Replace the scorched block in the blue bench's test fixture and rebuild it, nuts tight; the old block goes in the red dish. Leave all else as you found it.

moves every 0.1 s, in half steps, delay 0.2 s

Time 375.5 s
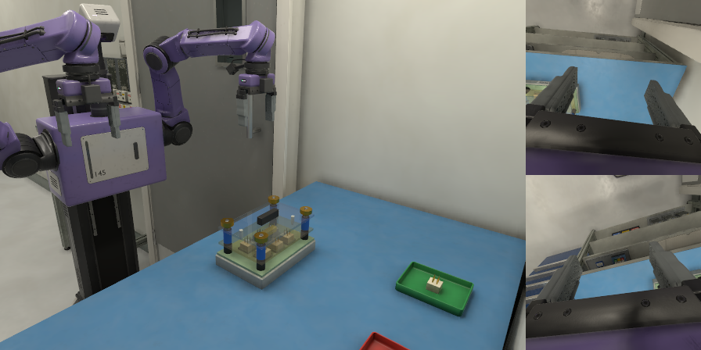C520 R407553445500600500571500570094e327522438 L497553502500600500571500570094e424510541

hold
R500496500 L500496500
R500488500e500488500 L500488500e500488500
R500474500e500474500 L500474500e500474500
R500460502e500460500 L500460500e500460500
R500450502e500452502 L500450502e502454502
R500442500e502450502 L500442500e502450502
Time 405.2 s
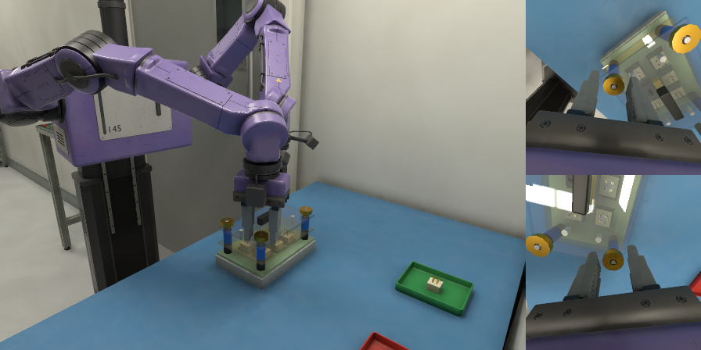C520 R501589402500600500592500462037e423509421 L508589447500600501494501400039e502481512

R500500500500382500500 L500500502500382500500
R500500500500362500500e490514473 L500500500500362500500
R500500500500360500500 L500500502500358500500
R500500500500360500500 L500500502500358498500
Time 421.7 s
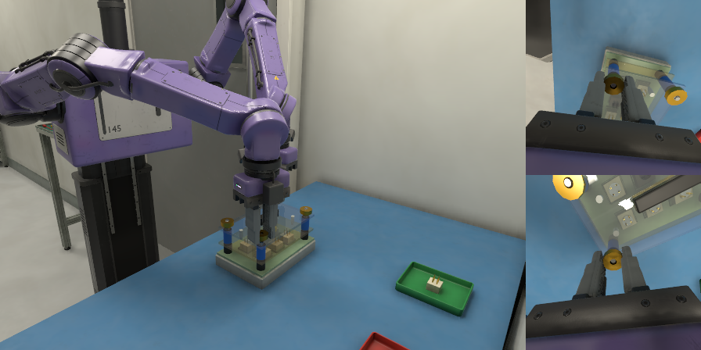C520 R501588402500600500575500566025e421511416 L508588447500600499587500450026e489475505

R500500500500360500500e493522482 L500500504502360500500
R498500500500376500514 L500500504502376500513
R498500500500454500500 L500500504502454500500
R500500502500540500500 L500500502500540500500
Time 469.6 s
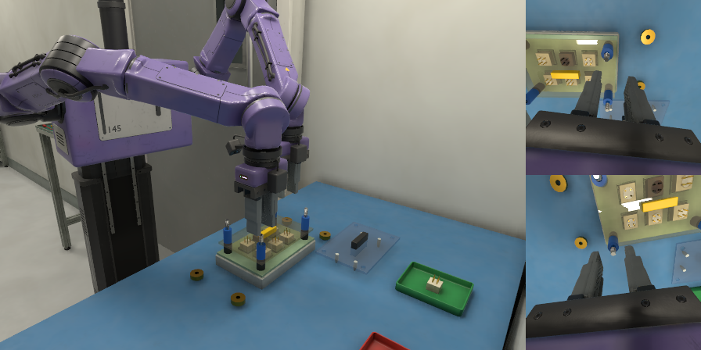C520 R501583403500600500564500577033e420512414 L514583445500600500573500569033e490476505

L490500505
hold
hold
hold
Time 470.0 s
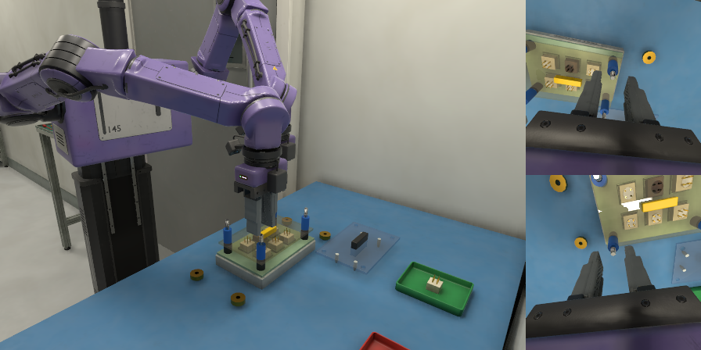C520 R501583403500600500564500577033e420512414 L509583447500600500563500577033e484473506

R500516500 L498516500
R500534500 L498534500
R500552500 L500552500
R500558498 L500558498
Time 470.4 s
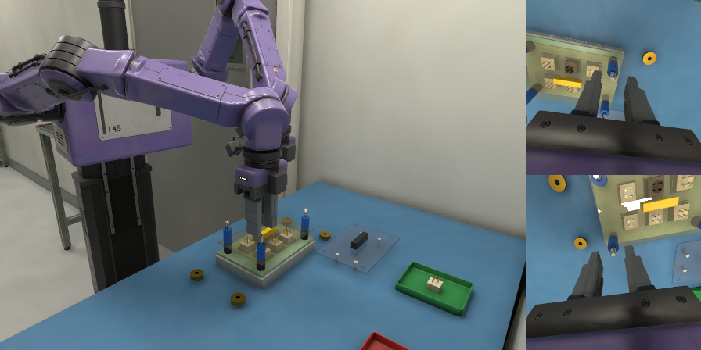C520 R501585403500600500564500577033e420512414 L509585447500600500564500577033e485473505

R500552498 L500552500
R500538500 L498538500
R500520502 L500520500
R498508502 L500508500
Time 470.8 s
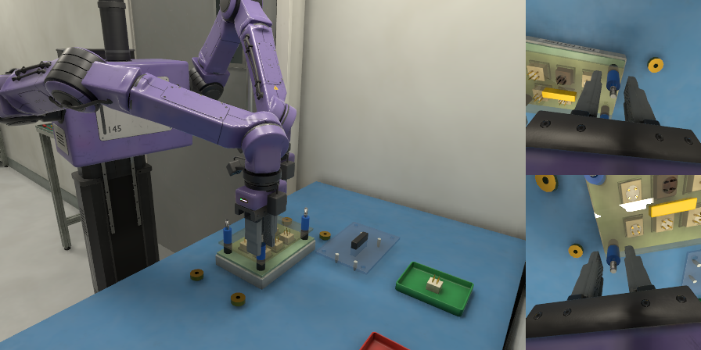C520 R502595402500600500564500577033e421517414 L509595447500600500564500577033e487477500

hold
R500500500500500500479 L500500502500500500479
hold
hold
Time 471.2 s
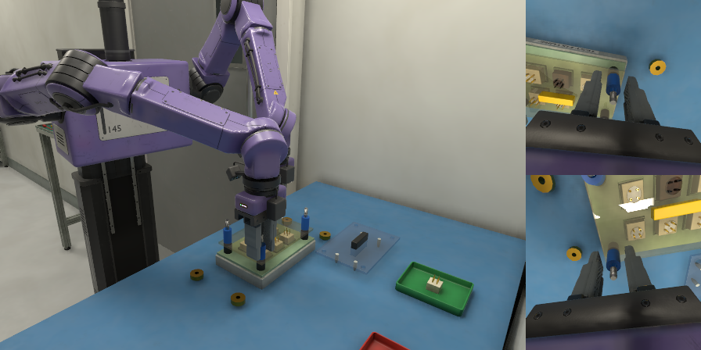C520 R501597403500600500564500577033e421518414 L509597447500600500564500577033e487479499

hold
hold
R500500500500500500494 L500500500500500500494
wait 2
R500484500 L500484500
R500464500 L500464500
R498440500 L500440500
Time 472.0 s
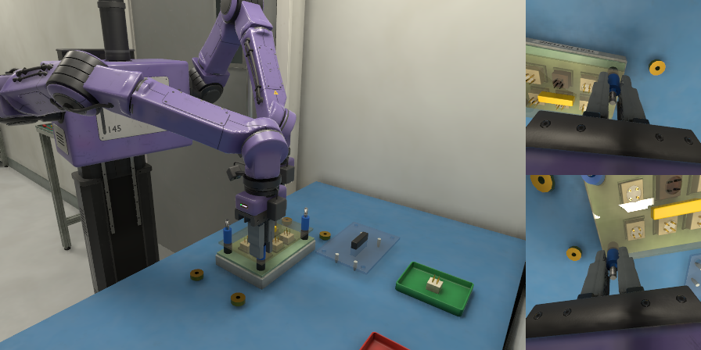C520 R501597403500600500564500577017e422518414 L509597447500600500564500577017e487479499

R496426500e488468495 L502426502
R487424491 L513426509
R471438480 L529438518
R442476462 L560474536
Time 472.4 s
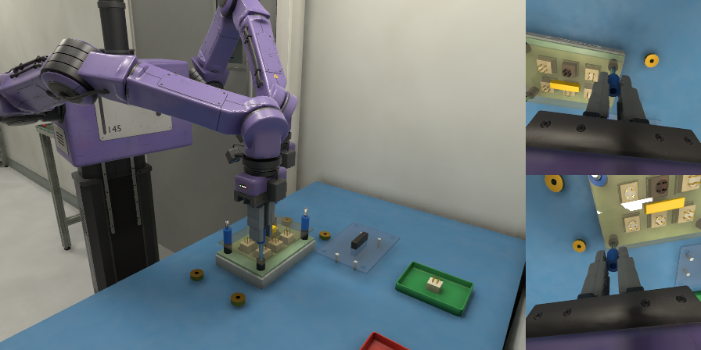C520 R501586403500600500564500577017e420513414 L509586447499600500564501577017e485474503

R425518455 L577516545
R427562453 L575562545e556532504
R444590460 L560590534e557544486
R467606478e490542471 L537606520e548550467
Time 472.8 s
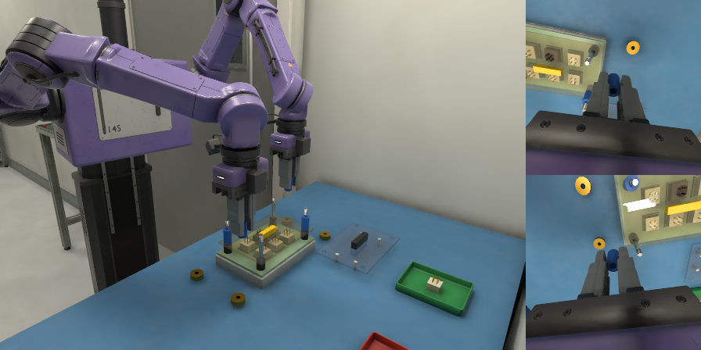C520 R491583396501600500564500577017e412505408 L519583454499600500564501577017e488473510

R483606489e505550482 L519606511500500498500e539552458
R492588497e512544493 L506590504
R496566500e514534499 L500568500
R500544500e508524501 L498548500
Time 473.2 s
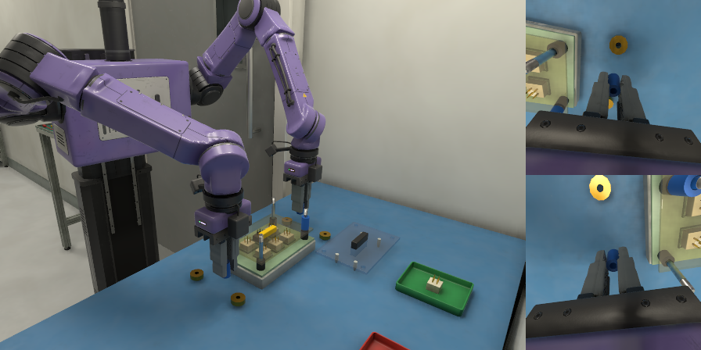C520 R485602392500600501564500577017e408511401 L526601458499600501563500577017e498481506

R500532500e506522498 L498534500
R500520500 L500520500
hold
hold
